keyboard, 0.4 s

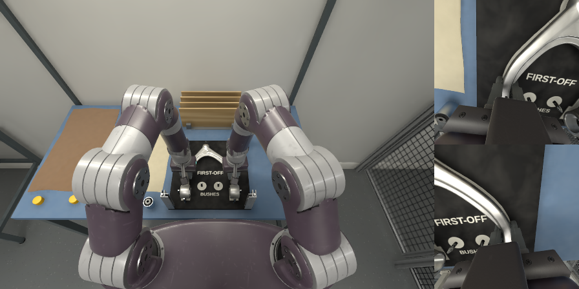R 69 800 379, 0 100 -2, 100 0 9, 20. L -129 800 381, 0 100 0, 100 0 -2, 20. Base. Head 0 56. Camera 834, 0 83 56, 100 0 0

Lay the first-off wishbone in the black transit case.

R> z22 L> a1 s1 e1 z22
